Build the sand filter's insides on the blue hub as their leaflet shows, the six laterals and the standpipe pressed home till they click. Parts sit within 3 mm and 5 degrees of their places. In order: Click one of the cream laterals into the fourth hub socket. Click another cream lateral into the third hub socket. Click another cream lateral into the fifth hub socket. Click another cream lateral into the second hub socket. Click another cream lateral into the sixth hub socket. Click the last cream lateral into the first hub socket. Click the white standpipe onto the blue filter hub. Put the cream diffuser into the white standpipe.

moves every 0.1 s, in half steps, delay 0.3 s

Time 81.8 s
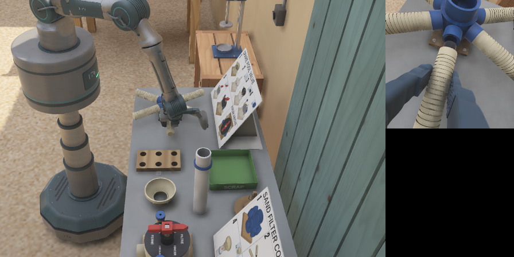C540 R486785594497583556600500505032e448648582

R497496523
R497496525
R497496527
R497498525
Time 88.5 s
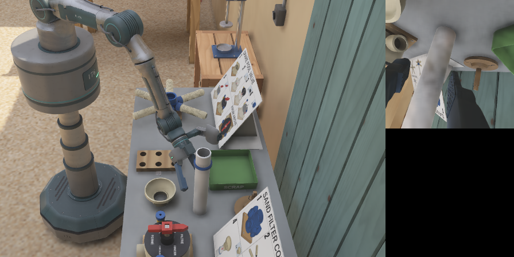C540 R518772491551550430581500559068e442661571

R503504487
hold
hold
R498496502500500500460
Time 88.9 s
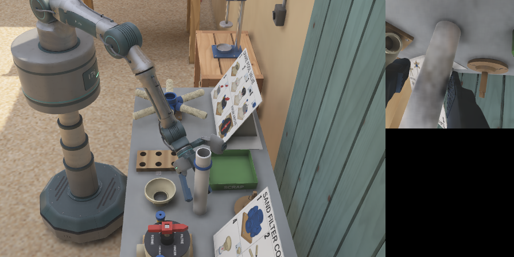C540 R520775485551550430581500559068e441669569

R498496502500500500460
R498496502500500500460
R498496502500500500460
R498496502500500500490
R498496502500500500490
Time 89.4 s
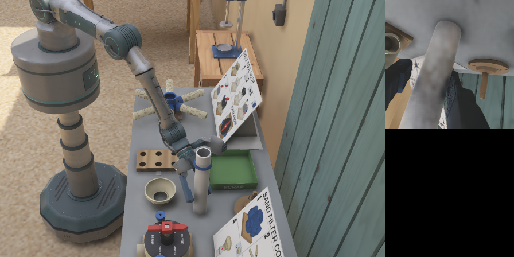C540 R521775485551550430581500559050e441669569

R496492503500500500490
R497476505
R496456511500498500500
R492444542496488503500
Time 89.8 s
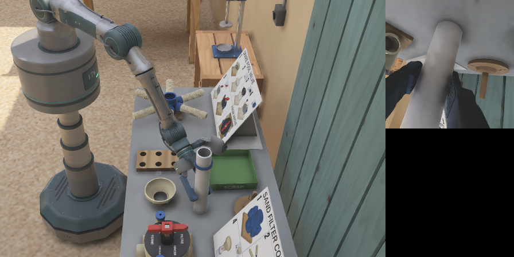C540 R521775485551550430581500559049e441669569

R482448579495480507500
R475456605496472509500
R472460612495468507500
R470468614497466507500
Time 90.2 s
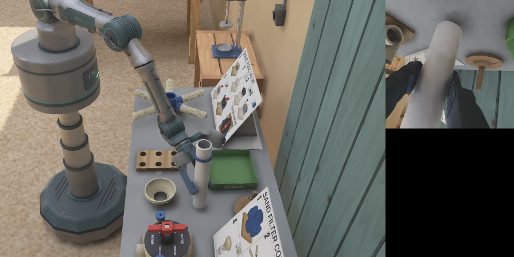C540 R519767492555550433576502565049e441656570

R470470614499466504500
R469470617501466504500
R467470617501466504500
R467472617500464502500
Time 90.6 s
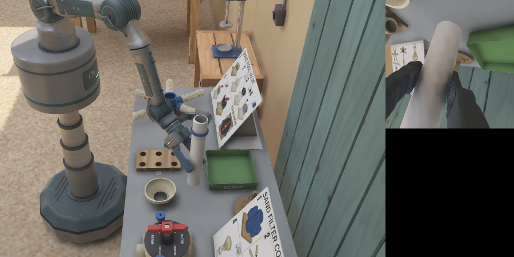C540 R514760515567551446560507580049e440640574

R467472617500464502500
R465474617502462500500
R465472619502462500500
R463474618504462499500
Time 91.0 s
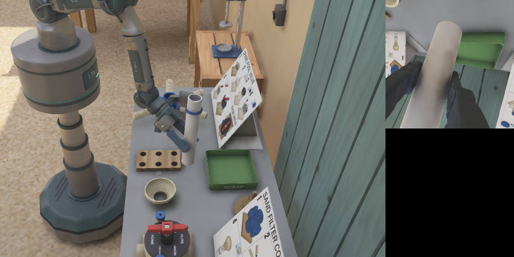C540 R507755538576553463539508592049e438629577

R461472618504464499500
R459474619504464499500
R459472619504462499500
R459474617504462499500
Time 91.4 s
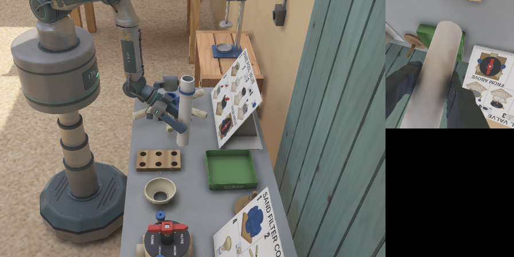C540 R500750561583553484515506599049e436621579

R455476617504462499500
R453478618504462497500
R453480618505462497500
R452482614506462499500
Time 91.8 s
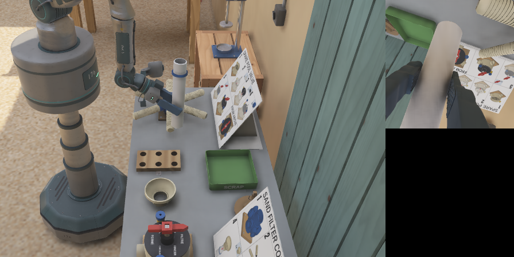C540 R492745584585553506491504599049e435616582

R453484610506464499500
R458486592504470497500
R467488570504476497500
R480492541
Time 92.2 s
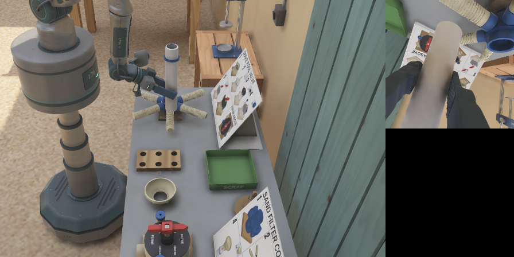C540 R483742606581551528466501594049e435614585

R493496516502494500500
hold
R498498500
hold
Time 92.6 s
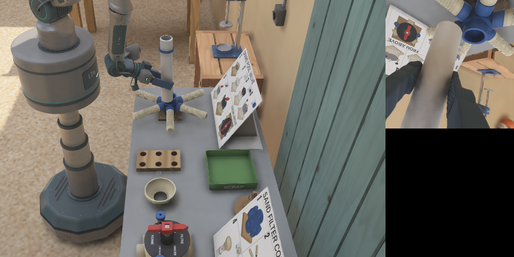C540 R478740616578550538457500590049e436614587

R498498511
R501502524
R504508542
R506512560
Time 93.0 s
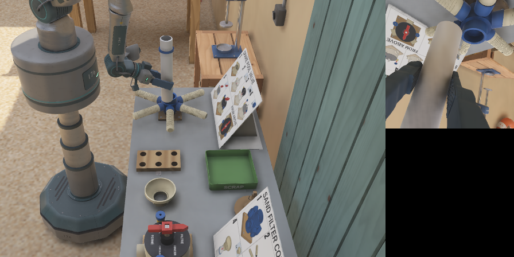C540 R478740616578550538456500590049e436614587

R506514570
R504514571
R503516555
R500520531500500500500
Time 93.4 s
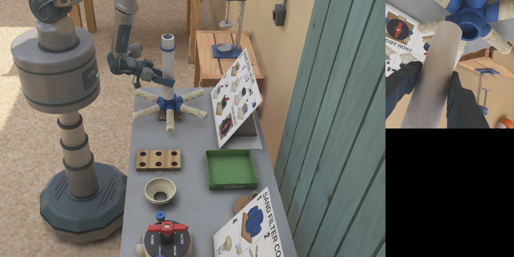C540 R480743627578550538456500590049e443617596

R500520510
R498518500
R498516498
R496518501
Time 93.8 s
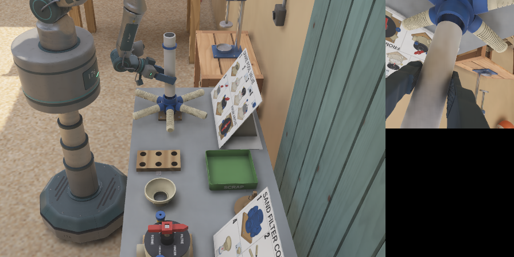C540 R481747634578550538457500590049e449623603

R496522501
R498524500
R498522500
R498520500
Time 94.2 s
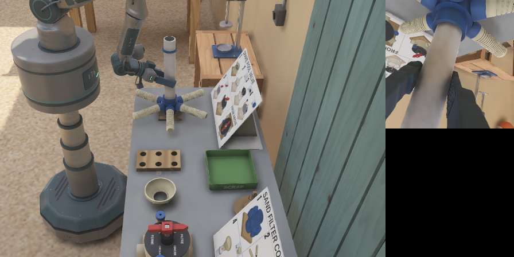C540 R481752634578550538456500590049e451627603

R498516500
R498518500
R500520500
hold
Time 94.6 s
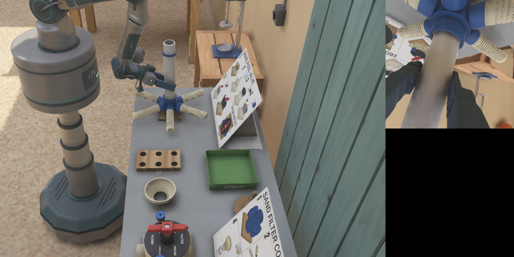C540 R480755634578549538456501590049e453632602

R498516502
R498510502
R498504502
R498496502
R498492502
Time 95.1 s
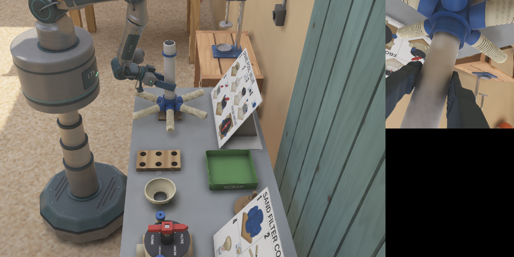C540 R481755634578549538456500590049e452632602

hold
hold
R498494502
R496498503500500500525
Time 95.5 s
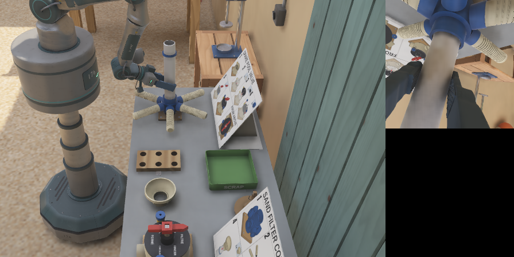C540 R481755634578549538456500590049e452632602

hold
hold
hold
hold
hold
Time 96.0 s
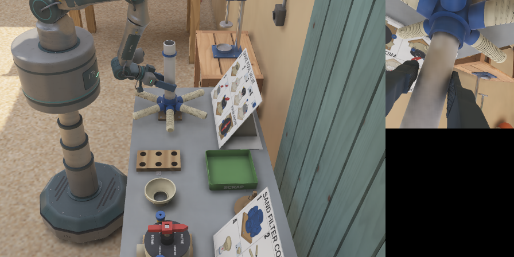C540 R480755634578549538456500590075e453632602

hold
R495498503
R487498505
R472498502
R455498491500502500500
R439502461501510504500
R435506432499522506500
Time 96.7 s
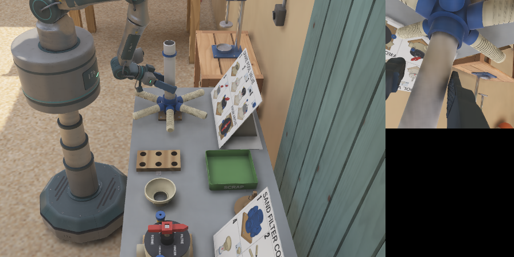C540 R479755635578549538456500590074e453633601

R452510404500532508500
R477514388500536508500
R502516379499538506500
R514516379497538505500
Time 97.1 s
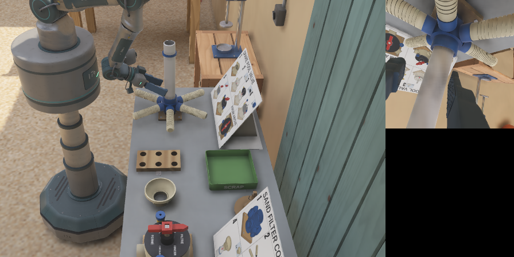C540 R468756625580552530466499594074e448636587

R520516379497538505500
R525514381497538505500
R527514380497538505500
R527512380497538505500
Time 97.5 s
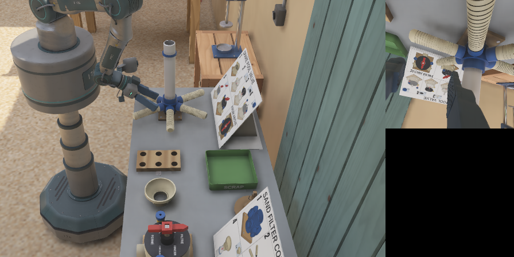C540 R468760601583555509491499600074e440635576

R527512380497538505500
R525510381496536503460
R525510381498536502460
R525510381498538502460
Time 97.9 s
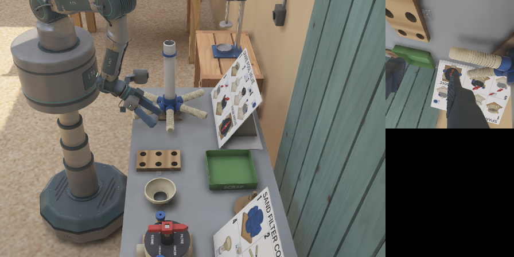C540 R473763577581558487516499599074e436633572

R525510383498538502466
R523510383498538502500
R523510381498536502500
R523508381500536502500
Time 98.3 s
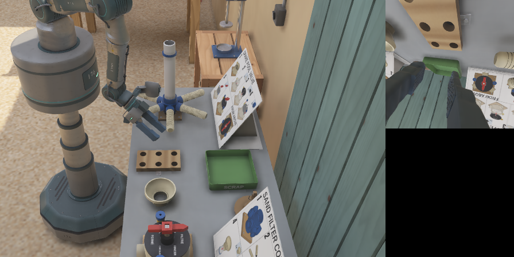C540 R478766552574559468540500592028e434634570

R521510385500536500500
R519510392500536500500
R515510411500530500500
R513506432502524500500
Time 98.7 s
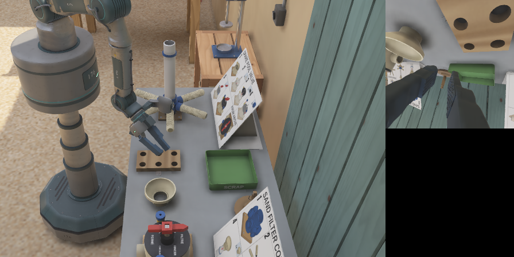C540 R482769528563560451561501579024e433636567

R505502464
hold
hold
hold
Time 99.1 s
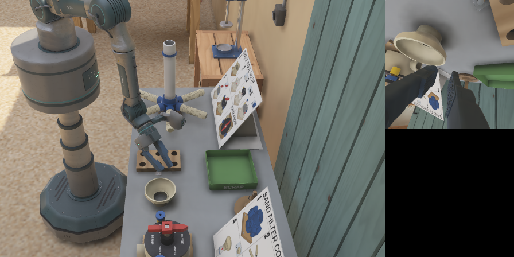C540 R485772510553560440575500566024e434640566

hold
hold
R507504493
R516510480
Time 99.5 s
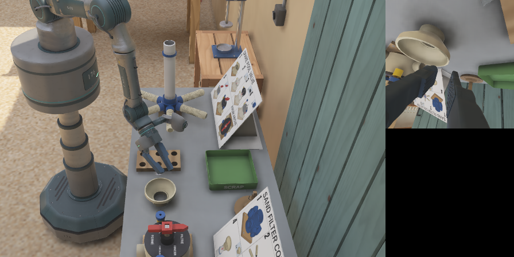C540 R485772510552560440575500566024e434640566

R523520471
R524526469
R517532474
R509534482
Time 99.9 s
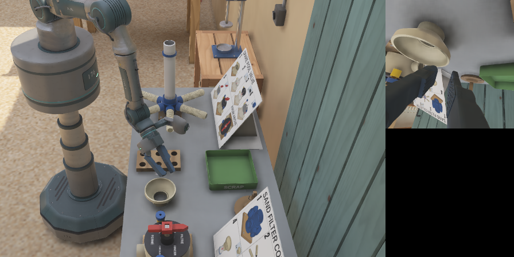C540 R488774506552560440575500566024e434644565

R498530492
R495520497
R494510501
hold
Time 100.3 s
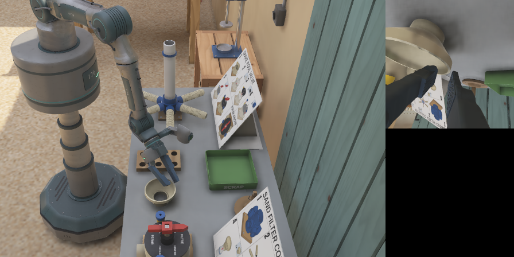C540 R490781502552560440575500566024e434652563

hold
R500496502498500500476
hold
hold
hold
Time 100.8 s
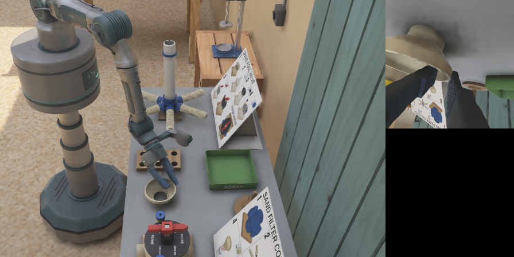C540 R490783502553560440575500566024e434654563

hold
hold
R498494502
R497478505
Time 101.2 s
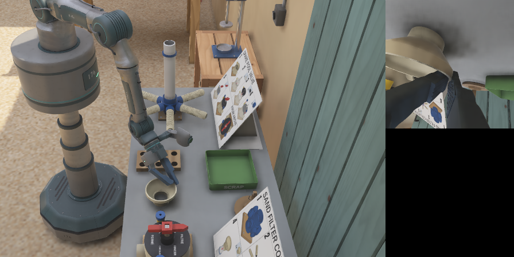C540 R490783502552560440575500566003e434654563

R498456511
R503434534501500504500
R506424558503498505500
R507418576504496507500
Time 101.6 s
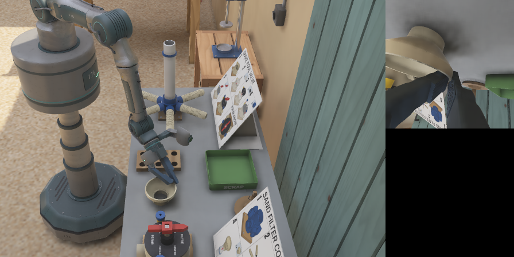C540 R490779502553560440575500566003e434650563

R505416583502494508500
R503416585502494508500
R504416587502496508500
R502418587504496507500
